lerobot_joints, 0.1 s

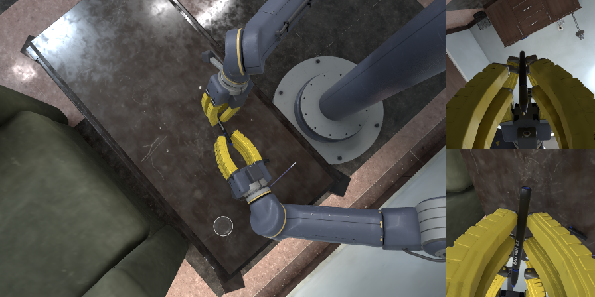R joints 14 4 -32 94 39 -91 -37, 554 -8 213, 38 26 -89, -91 -7 -41, 7. L joints 19 21 -36 63 -81 67 33, 546 55 215, 17 -96 -21, 92 8 38, 20. Camera 579 149 982, -2 -9 -100, -95 31 -1
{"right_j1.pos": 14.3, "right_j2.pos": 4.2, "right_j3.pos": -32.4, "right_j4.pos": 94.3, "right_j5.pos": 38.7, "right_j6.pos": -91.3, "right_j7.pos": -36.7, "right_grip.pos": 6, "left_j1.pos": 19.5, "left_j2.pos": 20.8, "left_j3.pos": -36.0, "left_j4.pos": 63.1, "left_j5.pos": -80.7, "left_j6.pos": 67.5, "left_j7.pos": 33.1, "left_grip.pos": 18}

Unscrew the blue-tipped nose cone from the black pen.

{"right_j1.pos": 14.3, "right_j2.pos": 4.2, "right_j3.pos": -32.4, "right_j4.pos": 94.3, "right_j5.pos": 38.8, "right_j6.pos": -91.3, "right_j7.pos": -36.7, "right_grip.pos": 1, "left_j1.pos": 19.9, "left_j2.pos": 20.4, "left_j3.pos": -35.1, "left_j4.pos": 62.6, "left_j5.pos": -81.8, "left_j6.pos": 68.5, "left_j7.pos": 5.6, "left_grip.pos": 17}
